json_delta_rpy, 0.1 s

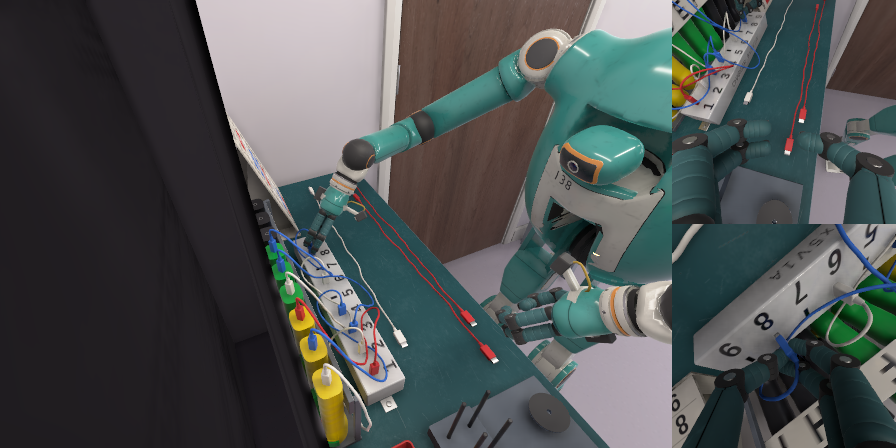R 601 -301 76, 63 12 -77, 44 76 48, 0, tips 0 -3 144, 12 13 147, -12 -1 143. L 413 88 151, 13 -67 -73, -99 -10 -8, 24, tips 0 21 130, 12 -20 131, -12 -20 131. Base. Camera 808 253 633, -34 -68 -65, -88 47 -4

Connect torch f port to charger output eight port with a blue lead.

{"right": {"position": {"x": -0.3, "y": -0.2, "z": -2.8}}, "left": {"grip": 0.20}}
